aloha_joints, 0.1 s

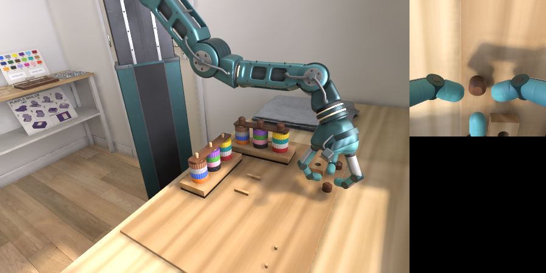R joints -43 32 56 -25 -55 -139, 492 331 38, 0 0 -100, -98 -18 0, 33, tips 0 -25 136, 22 12 136, -22 12 136. Torso joints 724. Base. Camera 893 -65 436, -87 22 -45, 29 95 -10
[-0.750, 0.550, 0.973, -0.440, -0.958, -2.424, 0.22, 0.000, -0.025, 0.136, 0.022, 0.012, 0.136, -0.022, 0.012, 0.136, 0.724, 0.000, 0.000, 0.000]

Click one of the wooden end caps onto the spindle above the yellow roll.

[-0.750, 0.564, 0.886, -0.464, -0.891, -2.383, 0.23, 0.000, -0.025, 0.137, 0.022, 0.013, 0.136, -0.022, 0.013, 0.137, 0.724, 0.000, 0.000, 0.000]
